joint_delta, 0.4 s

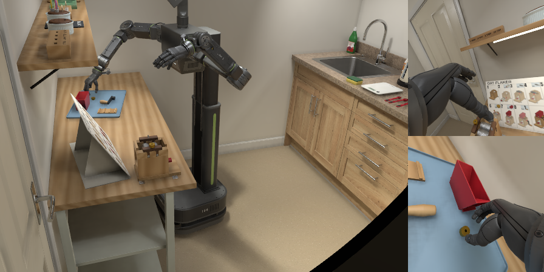R joints 87 69 -120 101 54 -26 43, 515 -343 55, 0 0 -100, 97 23 0, 35, tips 12 15 105, 20 63 105, 5 63 105, -8 33 56, -18 33 50. L joints 133 114 -89 118 84 -66 37, 390 501 450, 57 -25 -79, -79 -45 -42, 81, tips 13 10 103, 18 -89 104, 3 -90 105, -11 -90 102, -24 -88 86. Torso joints 808. Base. Camera 977 1903 924, -44 -77 -47, -88 48 2

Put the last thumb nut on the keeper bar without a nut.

R450479511466455531537494t500505500i500495500m500495500l500500500 B500500500
